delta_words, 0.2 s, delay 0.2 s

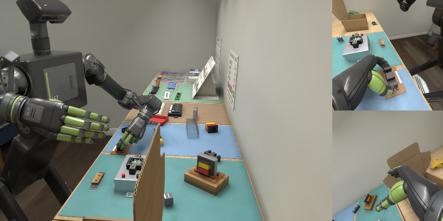R -173 216 566, 70 41 58, 67 -11 -74, 96, tips 15 -12 123, 21 106 124, 4 106 125, -13 107 122, -28 104 102. L -193 513 1048, -57 82 7, 10 -2 100, 59, tips 15 -8 124, 23 -83 125, 6 -83 125, -10 -43 56, -22 -42 51. Base. Camera 551, 0 33 94, 100 0 0

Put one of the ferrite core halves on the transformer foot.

R right 0 tipaway 0 L right 1 up 6 tipaway 0 close 15t502470495i499516498m500515497r500501500l500500500 B500500500
